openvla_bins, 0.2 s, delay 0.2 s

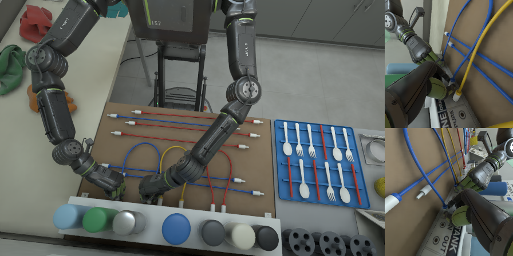R -267 237 727, -2 89 46, 100 0 5, 0, tips 18 43 122, 18 66 127, 7 45 63, -10 43 56, -21 38 54. L -145 247 726, -20 85 49, 96 27 -8, 0, tips 20 -39 123, 15 -61 127, 7 -44 66, -9 -40 59, -20 -38 54. Base. Camera 810, 3 -40 -92

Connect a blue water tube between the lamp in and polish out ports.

128 129 128 128 128 128 0 128 128 128 128 128 128 128 128 128 128 128 128 128 128 128 128 129 128 128 128 128 0 128 128 128 128 128 128 128 128 128 128 128 128 128 128 128 128 128 128
